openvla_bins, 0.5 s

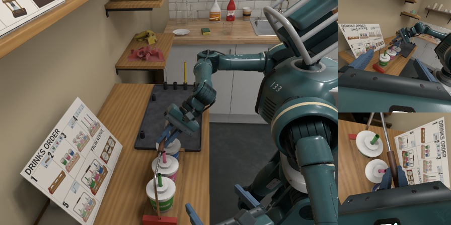R -21 97 914, -63 75 20, -77 -57 -28, 17. L 100 190 595, -37 -37 85, 92 -26 29, 110. Base. Camera 827, -5 -82 -57

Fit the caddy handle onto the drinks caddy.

127 136 134 128 129 127 0 128 128 128 128 128 128 255 128 128 128
